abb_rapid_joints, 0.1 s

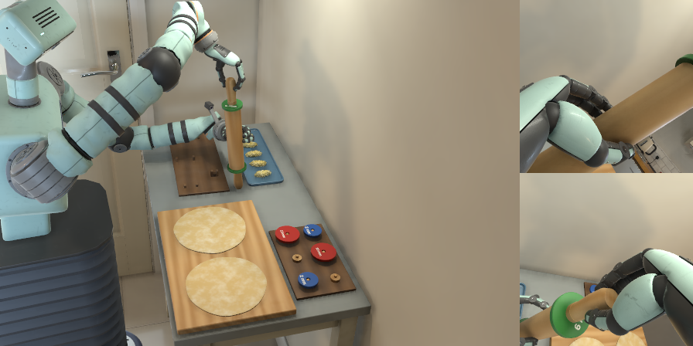R joints 130 19 -90 63 131 -123 151, 531 59 348, 9 3 -100, 75 -65 5, 20, tips 12 22 104, 18 54 106, 4 54 106. L joints 40 17 -5 68 144 -78 32, 547 70 179, -42 -87 26, -90 42 -7, 39, tips 15 -13 105, 18 -65 106, 3 -65 106. Torso joints 262. Base. Camera 139 -1233 979, 29 78 -56, 94 -33 3
T_ROB_R: MoveAbsJ [130.4,18.6,-89.7,63.4,131.0,-122.8,151.0], vmax, fine, tool0;
T_ROB_R: g_MoveTo 19.6;
T_ROB_R: Set_thumb [12.1,22.2,104.4];
T_ROB_R: Set_index [18.2,54.2,105.5];
T_ROB_R: Set_middle [3.9,54.5,106.0];
T_ROB_L: MoveAbsJ [39.8,17.3,-5.5,68.4,144.0,-77.9,32.0], vmax, fine, tool0;
T_ROB_L: g_MoveTo 39.1;
T_ROB_L: Set_thumb [14.6,-13.1,104.6];
T_ROB_L: Set_index [18.5,-64.8,105.6];
T_ROB_L: Set_middle [3.1,-64.8,105.8];
Set_torso [262.0];
Set_base [0.0,0.0,0.0];

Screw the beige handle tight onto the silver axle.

T_ROB_R: MoveAbsJ [130.4,18.5,-89.7,63.2,131.1,-122.9,150.9], vmax, fine, tool0;
T_ROB_R: g_MoveTo 5.1;
T_ROB_R: Set_thumb [16.3,44.9,96.4];
T_ROB_R: Set_index [17.1,41.0,101.2];
T_ROB_R: Set_middle [4.1,45.5,102.6];
T_ROB_L: MoveAbsJ [39.7,17.4,-5.5,68.3,143.8,-77.8,32.2], vmax, fine, tool0;
T_ROB_L: g_MoveTo 40.4;
T_ROB_L: Set_thumb [14.5,-12.3,104.6];
T_ROB_L: Set_index [18.3,-65.5,105.5];
T_ROB_L: Set_middle [3.1,-65.6,105.7];
